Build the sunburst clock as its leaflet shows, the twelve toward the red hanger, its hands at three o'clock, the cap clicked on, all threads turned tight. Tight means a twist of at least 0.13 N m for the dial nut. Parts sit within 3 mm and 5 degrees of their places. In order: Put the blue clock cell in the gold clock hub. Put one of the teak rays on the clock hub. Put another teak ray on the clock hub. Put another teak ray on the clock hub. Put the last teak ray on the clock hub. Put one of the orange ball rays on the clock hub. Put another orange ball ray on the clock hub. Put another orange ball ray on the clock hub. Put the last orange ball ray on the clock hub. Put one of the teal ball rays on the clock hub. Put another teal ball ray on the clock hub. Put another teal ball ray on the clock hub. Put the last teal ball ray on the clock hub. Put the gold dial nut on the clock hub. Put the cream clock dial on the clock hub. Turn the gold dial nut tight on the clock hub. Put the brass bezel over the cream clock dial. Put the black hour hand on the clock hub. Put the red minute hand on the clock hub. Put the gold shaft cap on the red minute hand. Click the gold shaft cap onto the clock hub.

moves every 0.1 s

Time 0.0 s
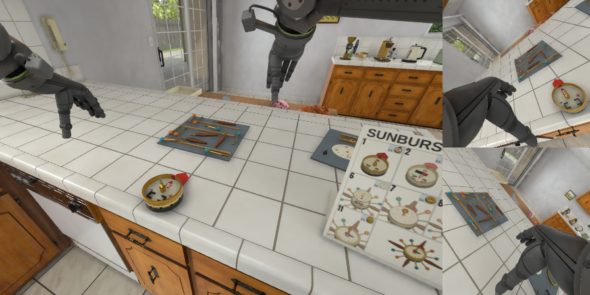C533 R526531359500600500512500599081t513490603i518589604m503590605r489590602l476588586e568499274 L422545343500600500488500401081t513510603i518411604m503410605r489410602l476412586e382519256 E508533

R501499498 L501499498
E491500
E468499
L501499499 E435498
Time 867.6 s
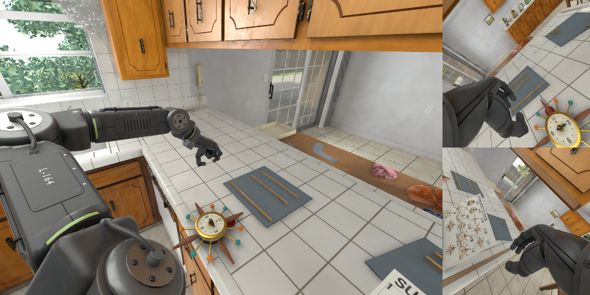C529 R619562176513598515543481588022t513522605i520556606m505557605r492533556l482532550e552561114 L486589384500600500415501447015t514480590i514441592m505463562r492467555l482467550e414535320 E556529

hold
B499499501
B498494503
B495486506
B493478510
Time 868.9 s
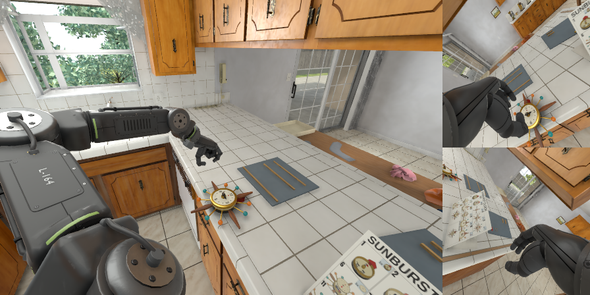C529 R619561176513598515543481588022t513522605i520556606m505557605r492533556l482532550e553560114 L486589384501600500415501447015t514480590i514441592m505463562r492467555l482467550e415535319 E556529

B479434531
B479434531
B479434531
B479436530
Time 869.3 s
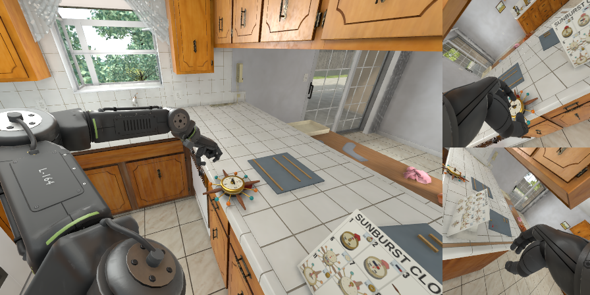C529 R619562176513598515543481588022t513522605i520556606m505557605r492533556l482532550e552561114 L486588384501600500415501447015t514480590i514441592m505463562r492467555l482467550e415535320 E556529

L500500501 B480438530
B481441528
B482445526
B483450523
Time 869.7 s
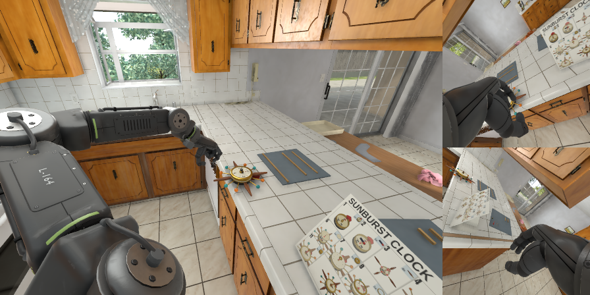C529 R619562177513598516543480588022t513522605i520556606m505557605r492533556l482532550e552561115 L486588384500600501415501447015t514480590i514441592m505463562r492467555l482467550e414535321 E556529

B485455521
B487461518
B490468515
B492476511
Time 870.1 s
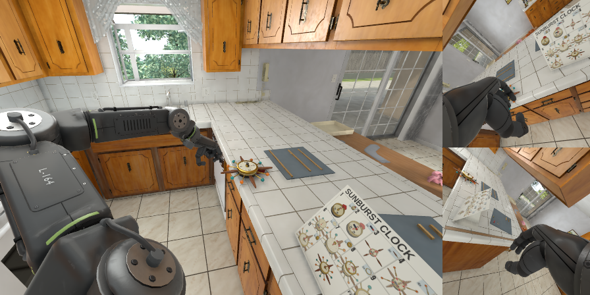C528 R619562177513598516543480588022t513522605i520556606m505557605r492533556l482532550e552561116 L486588384500600501415501447015t514480590i514441592m505463562r492467555l482467550e414536321 E556529

B494484508
B497491504
B499495504
B500493508
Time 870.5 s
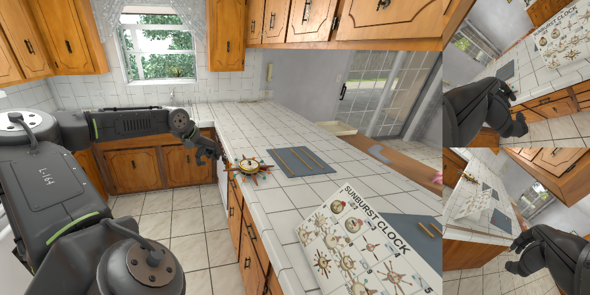C528 R619562177513598516543480588022t513522605i520556606m505557605r492533556l482532550e552561115 L486588384500600501415501447015t514480590i514441592m505463562r492467555l482467550e414536321 E556529

B501486517
B502476527
B502468536
B502461543
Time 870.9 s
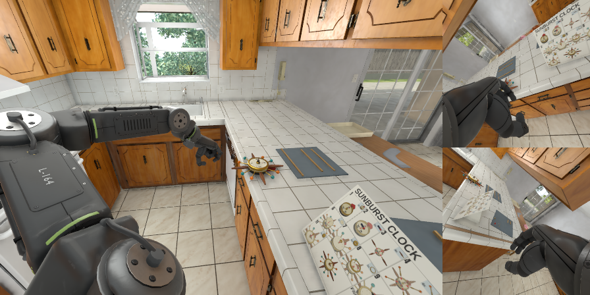C529 R620561176513598515543481588022t513522605i520556606m505557605r492533556l482532550e553560112 L486589383501600500415501447015t514480590i514441592m505463562r492467555l482467550e416535318 E556529

R502501495 B503455550
B504449557
B505444562
B506441566
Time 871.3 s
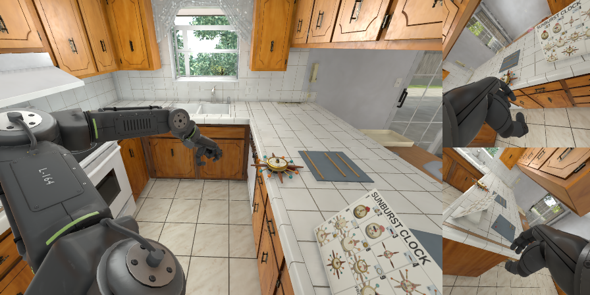C529 R619561176513598515543481588022t513522605i520556606m505557605r492533556l482532550e553561114 L486588384501600500415501447015t514480590i514441592m505463562r492467555l482467550e415535320 E556529

B506439570
B506437572
B506436572
B506436571
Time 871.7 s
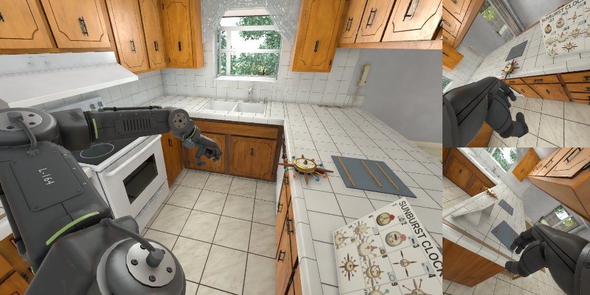C529 R619561176513598515543481588022t513522605i520556606m505557605r492533556l482532550e558561113 L486588384501600500415501447015t514480590i514441592m505463562r492467555l482467550e414535315 E556529

B506438569
B505441566
B505445562
B504450557
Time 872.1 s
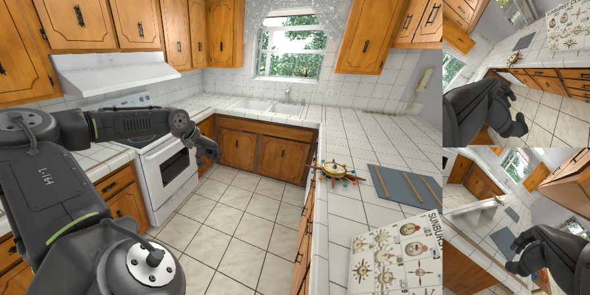C529 R619562177513598516543480588022t513522605i520556606m505557605r492533556l482532550e552561115 L486588384501600501415501447015t514480590i514441592m505463562r492467555l482467550e414535321 E556529

B504456550
B503462543
B502469535
B501476526
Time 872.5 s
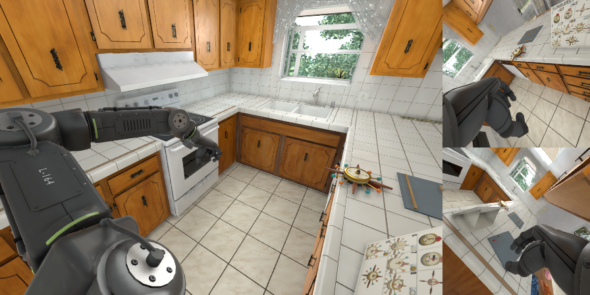C529 R619562177512598516543481588022t513522605i520556606m505557605r492533556l482532550e552561115 L485588384500600501415501447015t514480590i514441592m505463562r492467555l482467550e414536321 E556529

B500485517
B500493508
B501495503
B503490504
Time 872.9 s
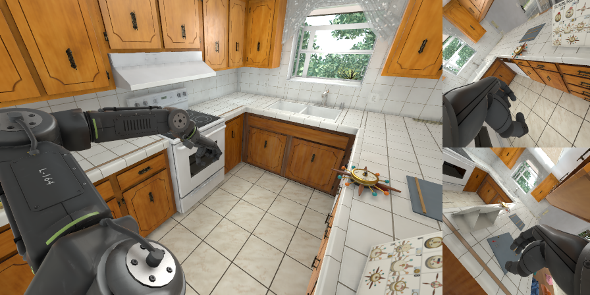C529 R619561177513598515543481588022t513522605i520556606m505557605r492533556l482532550e552560115 L486588384501600500416501447015t514480590i514441592m505463562r492467555l482467550e414536320 E556529

B506482507
B509473511
B512464514
B514457517
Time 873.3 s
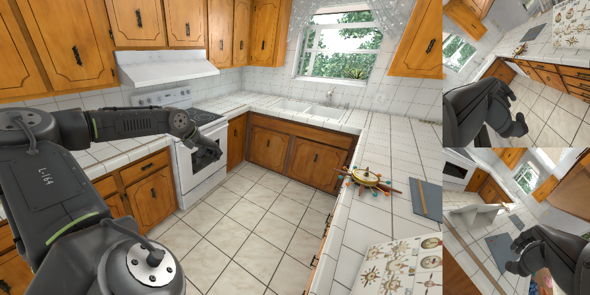C529 R620561176513598515543481588022t513522605i520556606m505557605r492533556l482532550e554561113 L486589383501600500415501447015t514480590i514441592m505463562r492467555l482467550e416535318 E556529

B516451520
B517446522
B519441524
B520439525
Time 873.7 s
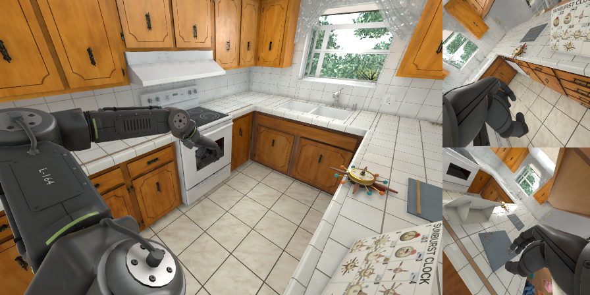C529 R619561176513598515543481588022t513522605i520556606m505557605r492533556l482532550e553561114 L486589384501600500415501447015t514480590i514441592m505463562r492467555l482467550e415535320 E556529

B521437526
B521436526
B521436526
B520439525
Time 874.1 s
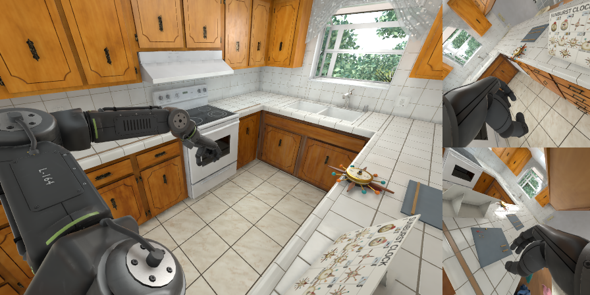C529 R619562176513598515543481588022t513522605i520556606m505557605r492533556l482532550e552561114 L486588384500600500415501447015t514480590i514441592m505463562r492467555l482467550e414535320 E556529

B519442524
B517446522
B516451520
B514457517
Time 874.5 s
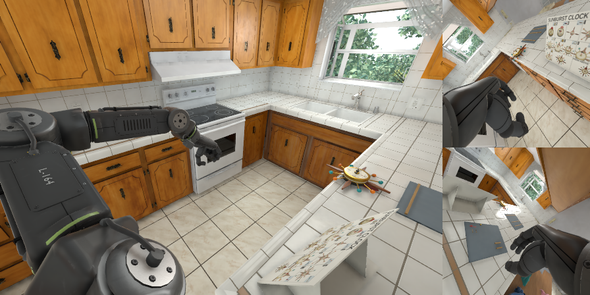C529 R619562176512598516543481588022t513522605i520556606m505557605r492533556l482532550e552561115 L486588384500600500416501447015t514480590i514441592m505463562r492467555l482467550e414535320 E556529

B511464514
B508472511
B506481508
B504490505
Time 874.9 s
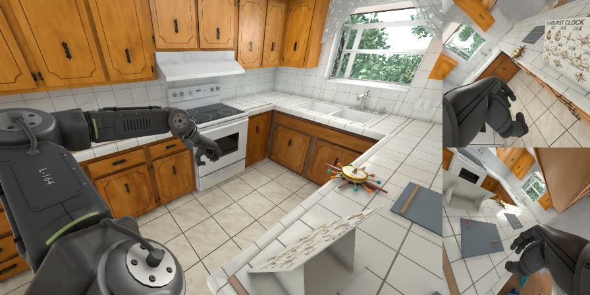C528 R619562177512598516543481588022t513522605i520556606m505557605r492533556l482532550e551561115 L485588385500600501415500447015t514480590i514441592m505463562r492467555l482467550e413536321 E556529

B502496502
B501496501
B501495502
hold
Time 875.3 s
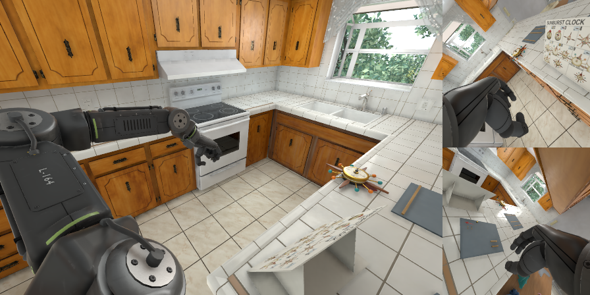C529 R619561176513598515543481588022t513522605i520556606m505557605r492533556l482532550e553560113 L486589384501600500416501447015t514480590i514441592m505463562r492467555l482467550e415535319 E556529

B501498500
hold
B500498501
B501497502
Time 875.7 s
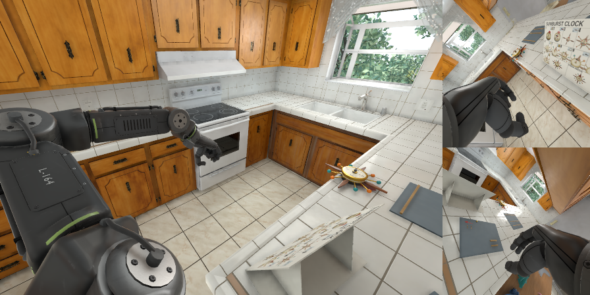C529 R619562176512598515543481588022t513522605i520556606m505557605r492533556l482532550e552561114 L486588384500600500416500447015t514480590i514441592m505463562r492467555l482467550e414535320 E556529

B501496502
B501495502
B502494502
B502493502
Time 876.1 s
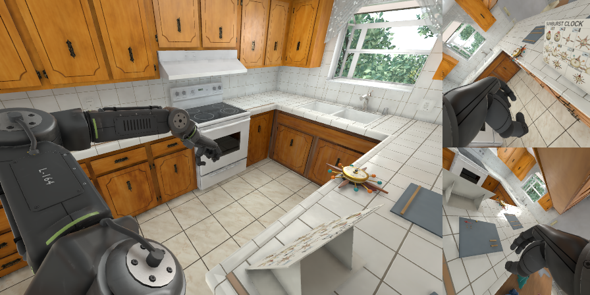C529 R619561176513598515543481588022t513522605i520556606m505557605r492533556l482532550e552561114 L486588384501600500415501447015t514480590i514441592m505463562r492467555l482467550e415535320 E556529

B502493502
B502493503
B503492503
B503491503
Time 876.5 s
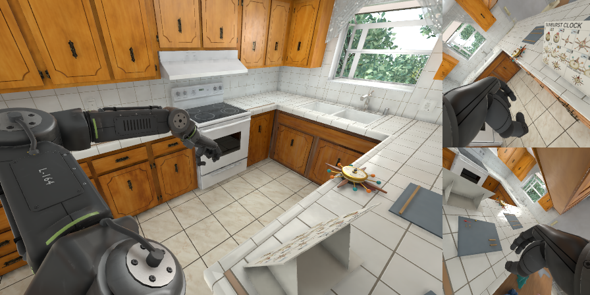C529 R619561176513598515543481588022t513522605i520556606m505557605r492533556l482532550e552561114 L486588384500600500415501447015t514480590i514441592m505463562r492467555l482467550e415535320 E556529

B503491503
B503490503
B503490503
B503490504
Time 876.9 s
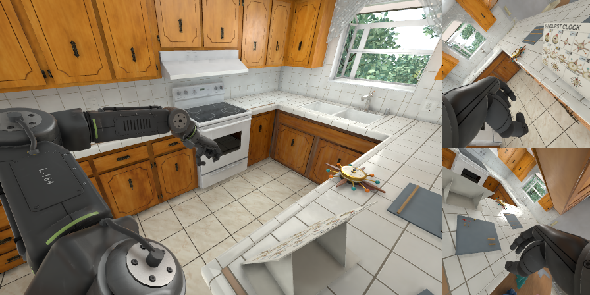C529 R619562176513598515543481588022t513522605i520556606m505557605r492533556l482532550e552561114 L486588384500600500415501447015t514480590i514441592m505463562r492467555l482467550e414535320 E556529

B503490504
B503490504
B503490504
B503489504
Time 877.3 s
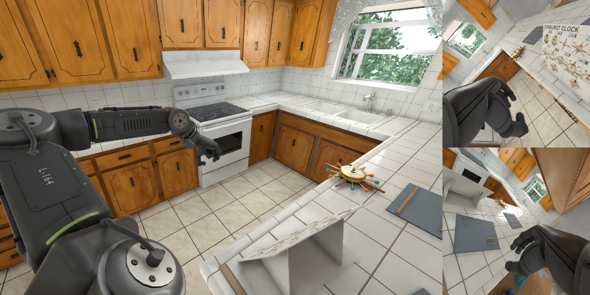C529 R619561176513598515543481588022t513522605i520556606m505557605r492533556l482532550e552561114 L486588384500600500415501447015t514480590i514441592m505463562r492467555l482467550e414535320 E556529

B503490503
B503490503
B503491503
B503491503
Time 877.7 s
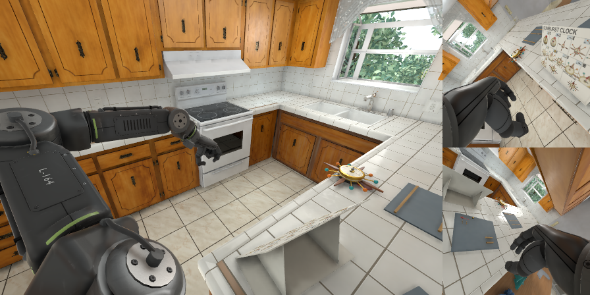C529 R619562176513598515543481588022t513522605i520556606m505557605r492533556l482532550e552561114 L486588384500600500415501447015t514480590i514441592m505463562r492467555l482467550e414535320 E556529

B503491503
B502492503
B502493503
B502493503
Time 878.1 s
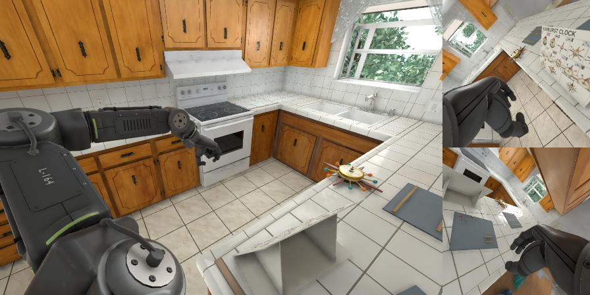C529 R619562176513598515543481588022t513522605i520556606m505557605r492533556l482532550e552561114 L486588384500600500415500447015t514480590i514441592m505463562r492467555l482467550e414535320 E556529

B502494502
B502495502
B501495502
B501496501
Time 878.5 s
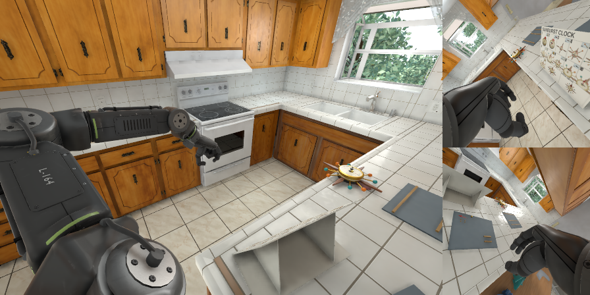C529 R619562176513598515543481588022t513522605i520556606m505557605r492533556l482532550e552561114 L486588384500600500415500447015t514480590i514441592m505463562r492467555l482467550e414535320 E556529

B501497501
hold
hold
hold
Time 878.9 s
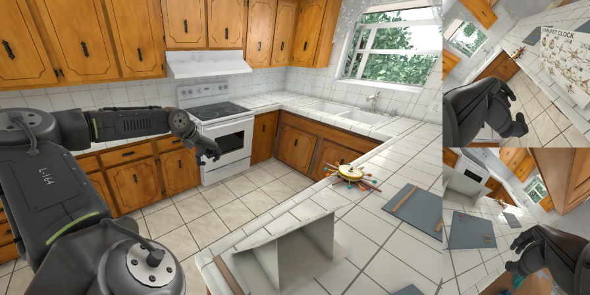C529 R619562176513598515543481588022t513522605i520556606m505557605r492533556l482532550e552561114 L486588384500600500415501447015t514480590i514441592m505463562r492467555l482467550e414535320 E556529

hold
hold
hold
hold
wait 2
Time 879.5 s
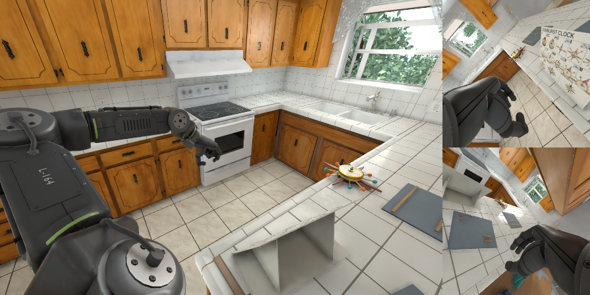C529 R619561176513598515543481588022t513522605i520556606m505557605r492533556l482532550e552561114 L486588384500600500415501447015t514480590i514441592m505463562r492467555l482467550e414535320 E556529

hold
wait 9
E492503
E470514
E437529
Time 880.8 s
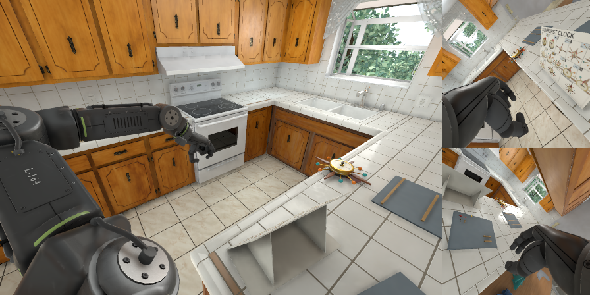C530 R623561185512598516537481591022t513522605i520556606m505557605r492533556l482532550e560560118 L475588383500600500419501441015t514480590i514441592m505463562r492467555l482467550e409535314 E553530

E404545
E378557
E367562
E371561
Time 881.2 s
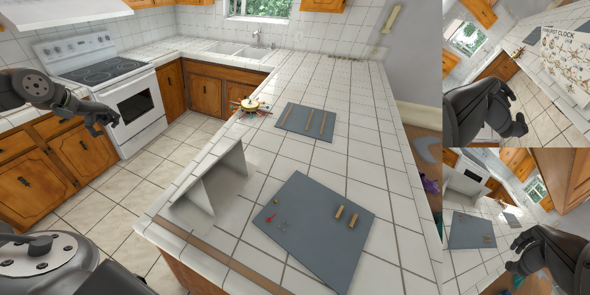C544 R628556253502598520488481597022t513522605i520556606m505557605r492533556l482532550e606555165 L403583354500600500458501409015t514480590i514441592m505463562r492467555l482467550e378530261 E523544

E390552
E421537
hold
hold
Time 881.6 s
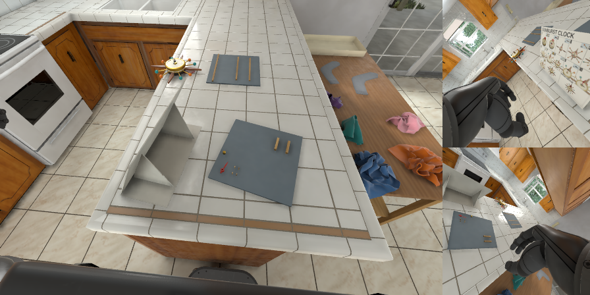C553 R614553297496598519457481588022t513522605i520556606m505557605r492533556l482532550e622552206 L368580318500600501491501400015t514480590i514441592m505463562r492467555l482467550e375527222 E504553

hold
hold
hold
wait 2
B497499500
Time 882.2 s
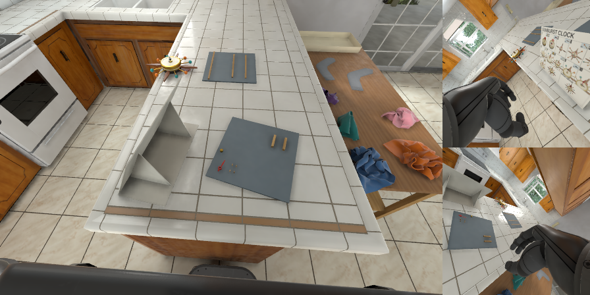C553 R613553298495598519456481588022t513522605i520556606m505557605r492533556l482532550e622552207 L367580317500600501492501400015t514480590i514441592m505463562r492467555l482467550e375527221 E504553

B490494498
B482490497
B481490497
B490494498
